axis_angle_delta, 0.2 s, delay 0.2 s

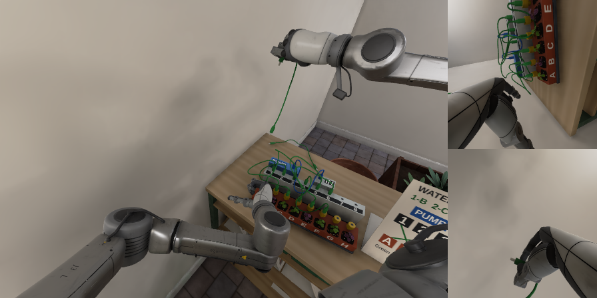R 625 -379 559, 93 -16 -34, 27 91 31, 0, tips 18 40 121, 19 61 123, 7 48 68, -11 46 60. L 477 -224 163, 80 37 -48, -39 92 5, 73, tips 9 10 133, 16 -112 134, 7 -47 80, -11 -43 71. Base. Head -19 42. Camera 133 -31 715, 70 -24 -67, -32 -95 0

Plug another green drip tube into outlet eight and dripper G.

right position: -1.6 4.2 -1.2; rotation: -0.54 0.11 0.84 17.1; thumb: 0.3 2.7 -1.3; index: 0.6 -2.5 -1.6; ring: 0.0 0.0 0.0
left position: 0.0 0.0 0.0; gripper: 7.4; thumb: 0.0 0.0 0.0; index: 0.0 0.0 0.0; middle: 0.0 0.0 0.0; ring: 0.0 0.0 -0.1
base: 0.0 0.0 0.0
head: 0.1 0.0
